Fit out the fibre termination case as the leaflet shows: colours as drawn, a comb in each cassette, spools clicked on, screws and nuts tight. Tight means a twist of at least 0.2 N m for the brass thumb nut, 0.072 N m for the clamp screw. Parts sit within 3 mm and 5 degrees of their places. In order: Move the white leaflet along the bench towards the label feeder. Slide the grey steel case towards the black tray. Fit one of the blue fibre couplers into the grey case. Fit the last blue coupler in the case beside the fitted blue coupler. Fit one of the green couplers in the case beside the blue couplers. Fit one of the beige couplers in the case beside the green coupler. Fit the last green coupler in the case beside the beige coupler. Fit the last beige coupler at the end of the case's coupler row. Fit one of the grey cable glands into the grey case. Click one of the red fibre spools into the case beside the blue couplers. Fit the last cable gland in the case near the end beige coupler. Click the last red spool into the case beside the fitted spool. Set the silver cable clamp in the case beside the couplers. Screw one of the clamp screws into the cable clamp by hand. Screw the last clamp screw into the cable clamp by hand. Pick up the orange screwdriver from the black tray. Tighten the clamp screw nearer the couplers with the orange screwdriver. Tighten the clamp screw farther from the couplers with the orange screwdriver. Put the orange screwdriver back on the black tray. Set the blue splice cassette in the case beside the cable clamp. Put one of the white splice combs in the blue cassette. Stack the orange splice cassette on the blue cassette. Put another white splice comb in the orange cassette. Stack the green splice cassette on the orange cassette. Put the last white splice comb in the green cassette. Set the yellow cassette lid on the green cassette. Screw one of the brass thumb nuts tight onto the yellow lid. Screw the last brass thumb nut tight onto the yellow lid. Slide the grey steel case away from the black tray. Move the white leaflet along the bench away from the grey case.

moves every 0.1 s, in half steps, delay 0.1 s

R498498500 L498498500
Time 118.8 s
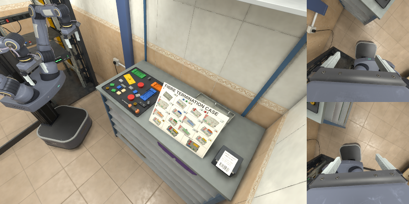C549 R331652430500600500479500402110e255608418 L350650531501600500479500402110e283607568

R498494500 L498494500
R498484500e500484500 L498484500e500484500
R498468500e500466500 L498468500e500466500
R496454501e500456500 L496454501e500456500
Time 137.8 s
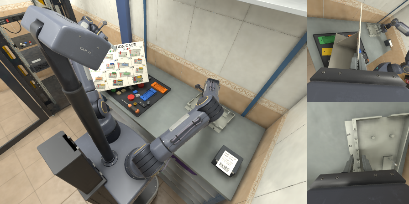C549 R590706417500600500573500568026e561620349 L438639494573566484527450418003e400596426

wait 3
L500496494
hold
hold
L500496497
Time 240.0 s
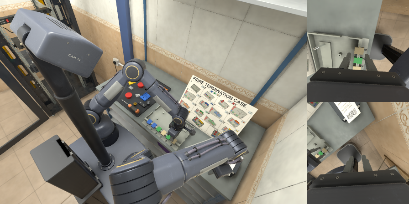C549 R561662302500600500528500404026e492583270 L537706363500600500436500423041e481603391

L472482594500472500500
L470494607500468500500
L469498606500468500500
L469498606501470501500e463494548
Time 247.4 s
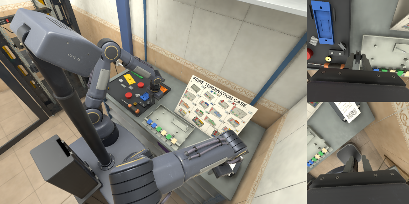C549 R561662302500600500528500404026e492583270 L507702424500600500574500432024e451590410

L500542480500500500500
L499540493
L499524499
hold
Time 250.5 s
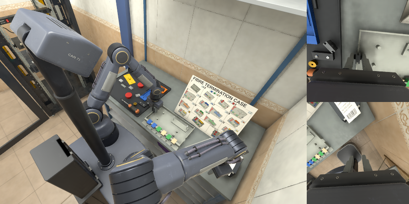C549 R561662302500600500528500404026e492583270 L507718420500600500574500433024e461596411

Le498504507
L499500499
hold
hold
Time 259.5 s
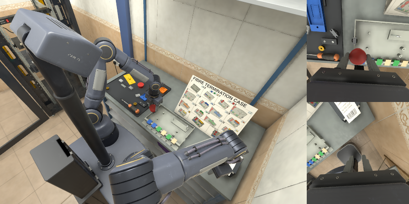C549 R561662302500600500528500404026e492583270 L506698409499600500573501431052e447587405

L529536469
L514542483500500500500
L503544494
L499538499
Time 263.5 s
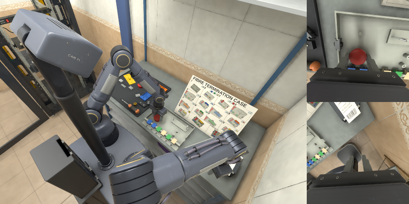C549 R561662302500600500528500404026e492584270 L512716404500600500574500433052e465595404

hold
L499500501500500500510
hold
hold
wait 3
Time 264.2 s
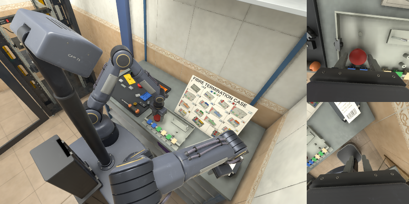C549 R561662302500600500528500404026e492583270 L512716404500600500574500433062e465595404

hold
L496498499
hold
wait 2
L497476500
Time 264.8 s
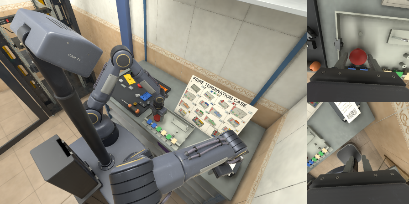C549 R561662302500600500528500404026e492583270 L512716404500600500574500433062e465595404

L497452503500500500463
L491434511500494500500
L486430525500486500500
L478454544500476500500
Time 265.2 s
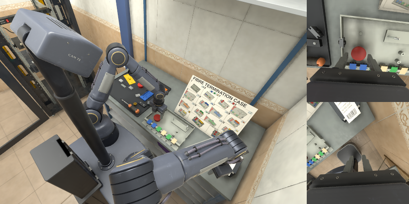C549 R561662302500600500528500404026e492583270 L512708405500600500575500434052e459591403

L471480556500468500500
L470496560500464500500
L468500562500464500500
L470500560501466499500
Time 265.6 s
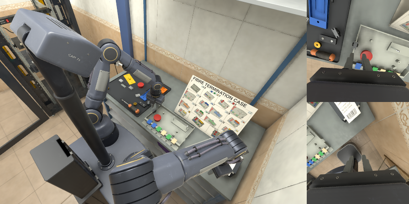C549 R561662302500600500528500404026e492583270 L506701416500600500588500452025e451589405

L468498562501464499500
L468500562500464500500
L470502558500466500500
L475512549500472500500
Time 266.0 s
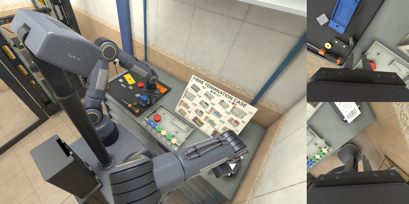C549 R561662302500600500528500404026e492583270 L500702430500600500597499478025e448589409

L481522538501478501500
L487532521501488501500
L493534507501494499500
L496522501
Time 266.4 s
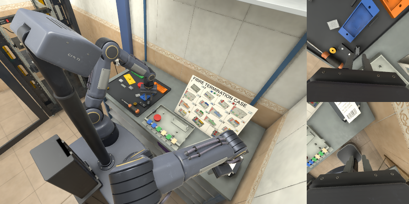C549 R561662302500600500528500404026e492583270 L496706438500600500600500494025e449591412

L497506500500500500500
hold
L499498499
hold
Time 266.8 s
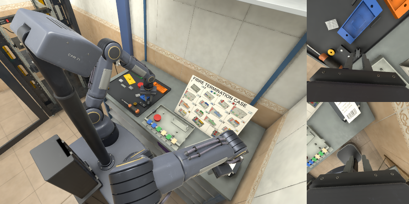C549 R561662302500600500528500404026e492583270 L496709438500600500600500495025e451592413

hold
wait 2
L499514499
L497526497
L497530497
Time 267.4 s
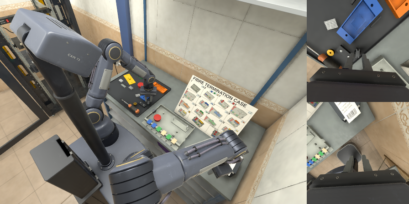C549 R561662302500600500528500404026e492583270 L496711438500600500600500495025e451593413

L499524499500500500481
L499512499
hold
L497498500
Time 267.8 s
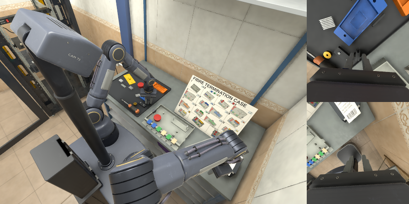C549 R561662302500600500528500404026e492583270 L496715438500600500600500495025e454595415

hold
hold
hold
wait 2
L499476499
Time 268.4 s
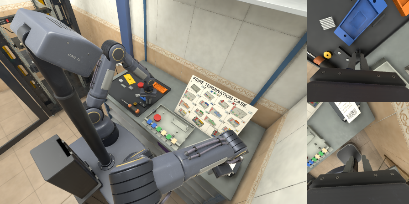C549 R561662302500600500528500404026e492583270 L496715438500600500600500495012e454595415

L499448499500502500500
L504424493
L512416480500504500500
L532436455500512500500
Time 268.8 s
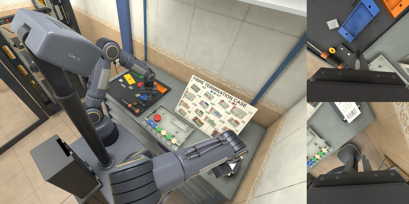C549 R561662302500600500528500404026e492583270 L497703437500600500600500494012e449591411

L552464433500518500500
L563486419500522500500
L563496416500522500500
L563500413500522500500
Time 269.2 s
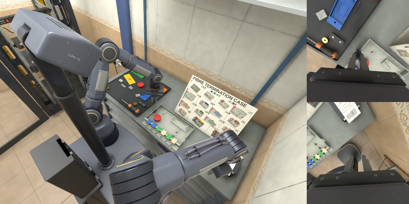C549 R561662302500600500528500404026e492583270 L508696423500600500598500480012e450588405

L563500413500522500500
L563500416499522499500
L562498417499522499500
L562498415500522500500
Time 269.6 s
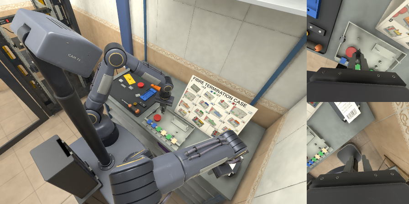C549 R561662302500600500528500404026e492583270 L523696404500600500593500464012e460590398

L562500415500522500500
L563500416499522499500
L560498419500522497500
L563498416500522497500
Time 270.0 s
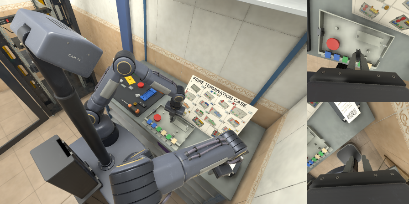C549 R561662302500600500528500404026e492583270 L537696386500600500586500449012e470594391

L562500417500522500500
L556506423500520500500
L552514430499518499500
L535526452499512499500
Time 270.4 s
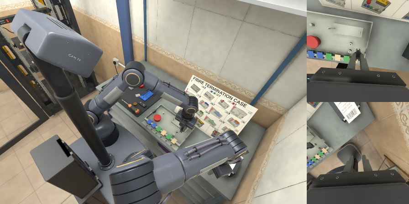C549 R561662302500600500528500404026e492583270 L550697368500600500577501436012e481602382

L519536473499508499500
L506540489
L500538497
L497524500
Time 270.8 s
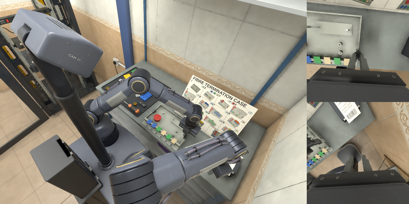C549 R561662302500600500528500404026e492583270 L555706363500600500574500432012e487609378

hold
hold
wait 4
L497500500
L499504499
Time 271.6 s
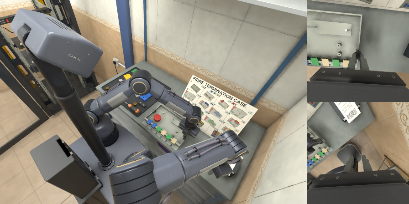C549 R561662302500600500528500404026e492583270 L555708363500600500574500432012e488610378

L499508499501500501500
L497508500
L497508500
L497508500
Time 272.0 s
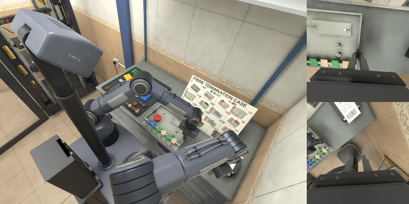C549 R561662302500600500528500404026e492583270 L555709363499600500574501432012e489611377

L497508500
L497508500
L497510500
L497510500
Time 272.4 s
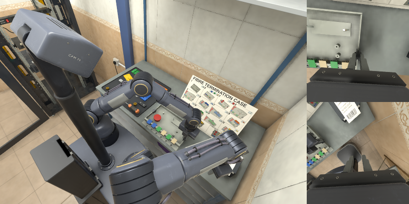C549 R561662302500600500528500404026e492583270 L555712363499600500574501432012e490612377

L497508500
L497508500
L497508500
L497508500
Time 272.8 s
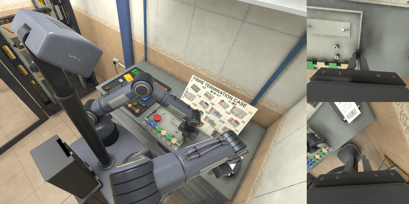C549 R561662302500600500528500404026e492583270 L555714363499600500574501432012e491613377

L497506500
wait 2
L497500500
L497498500500500500510
L497498500500500500508
hold
L497498500500502500500
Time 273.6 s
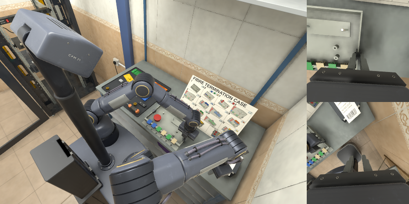C549 R561662302500600500528500404026e492583270 L555715363499600500574501432012e491614377

hold
hold
hold
hold
L497472500e493490507
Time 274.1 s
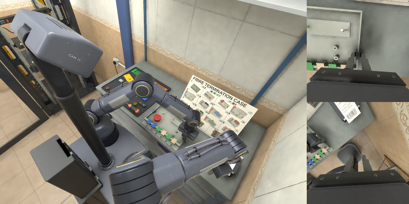C549 R561662302500600500528500404026e492583270 L555715363499600500573501432020e491614377

L496448504501500499540e484476510
L484438524501500499540
L467442549500498500540
L452462574500498500540
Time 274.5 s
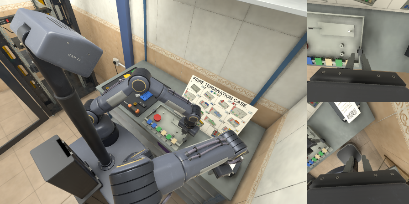C549 R561662302500600500528500404026e492583270 L554706365500600501573501432020e487609379

L445486587500498500535
L442498593
L441498591
L439498593
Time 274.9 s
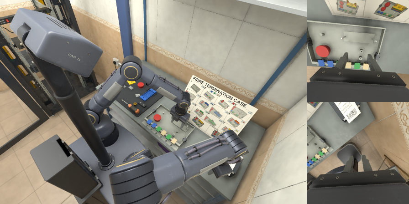C549 R561662302500600500528500404026e492583270 L541702385500600501574501433066e478600390

L441498594
L444498591500498500500
L439498595
L438498594
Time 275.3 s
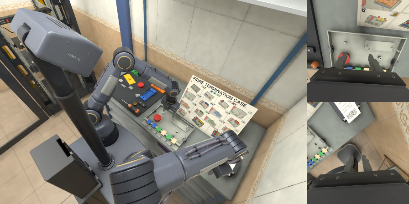C549 R561662302500600500528500404026e492583270 L529701405500600501575500433066e468596401

L441498591
L442498593500498500500
L442500593
L441498594
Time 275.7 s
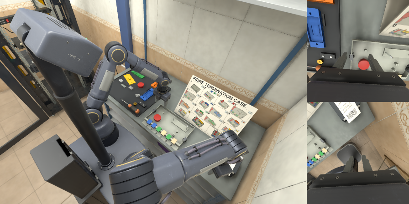C549 R561662302500600500528500404026e492583270 L516701426500600501575500434066e458594410

L441498591
L441498591500498500500
L441498594
L442500593
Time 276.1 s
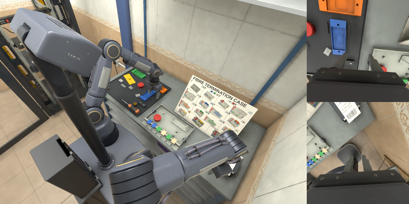C549 R561662302500600500528500404026e492583270 L504701446500600500576500435066e449594418

L441500591
L442498590500498500500
L442498593
L442500593
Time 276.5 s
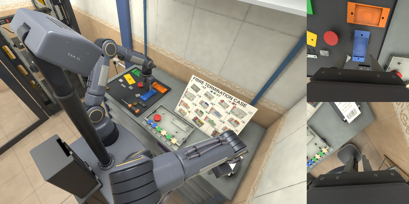C549 R561662302500600500528500404026e492583270 L491701466500600500576500435066e442597425

L444500588
L449508577
L462518559500498500500
L478528535
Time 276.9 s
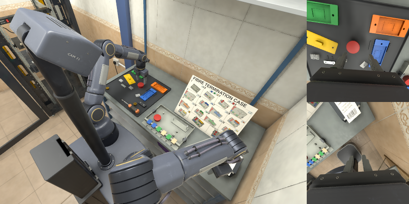C549 R561662302500600500528500404026e492583270 L480703484500600500576500436066e438602432

L489534514
L496522501
L499508499
hold
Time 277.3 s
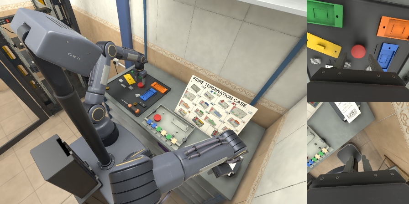C549 R561662302500600500528500404026e492583270 L478708488500600500577500436066e439606436

hold
hold
hold
L500498497
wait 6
L500516500
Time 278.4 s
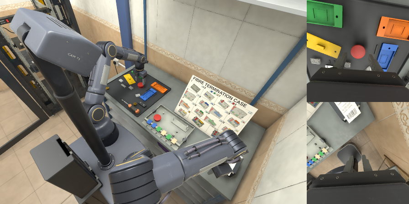C549 R561662302500600500528500404026e492583270 L478708488500600500577500436066e439606436

L503536500
L501540501
L500532500501502499477
L499518499
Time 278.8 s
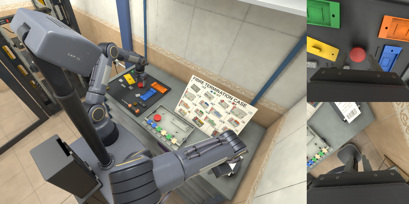C549 R561662302500600500528500404026e492583270 L479714488500600500577500436066e441609438

hold
hold
L499498499
hold
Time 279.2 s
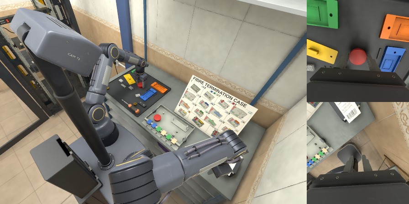C549 R561662302500600500528500404026e492583270 L479717488500600501576500435053e441610439

hold
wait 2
L499474499
L500446497
L506420489
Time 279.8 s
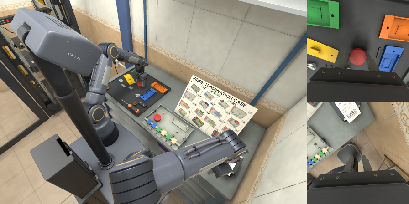C549 R561662302500600500528500404026e492583270 L479713488500600501576500435052e440609438

L513412476
L530434448499498501500
L546466421499494501500
L554488409500494500500
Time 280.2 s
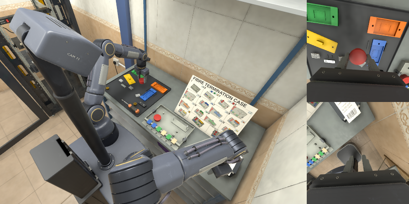C549 R561662302500600500528500404026e492583270 L484698480500600500577500436052e438601431

L556496406500496500500
L558498405500496500500
L556500403500494500500
L556500403499494499500e524490473
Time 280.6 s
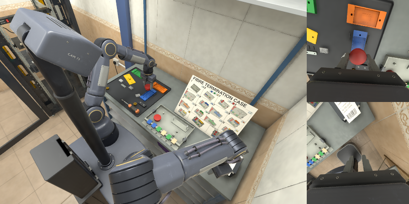C549 R561662302500600500528500404026e492583270 L496698460500600501579501439052e443596423

L556500406499494499500
L556498409500496500500
L556498406500496500500
L556498406500494500500
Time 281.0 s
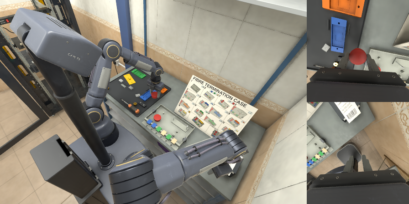C549 R561662302500600500528500404026e492583270 L507698442500600501582500442052e450593416

L555500407500494500500
L546510419499496499500
L538522433499496499500
L526534455
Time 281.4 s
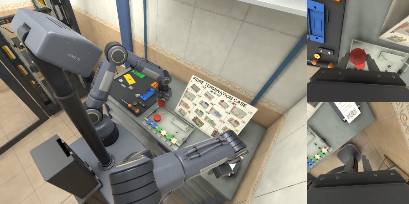C549 R561662302500600500528500404026e492583270 L520699421500600500584500446052e458593409

L513542476
L504544490
L499540496
L497524500
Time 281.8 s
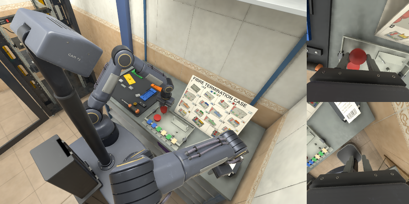C549 R561662302500600500528500404026e492583270 L524707416500600500584500446052e466597407

hold
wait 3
L497500500
L496500501
hold
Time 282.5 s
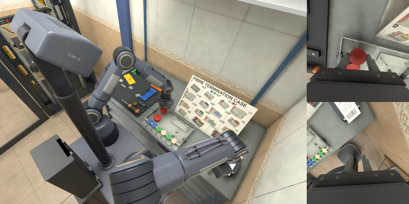C549 R561662302500600500528500404026e492583270 L524711416500600500584500446052e467598407

hold
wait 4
L499500501
L499506501
L500510500
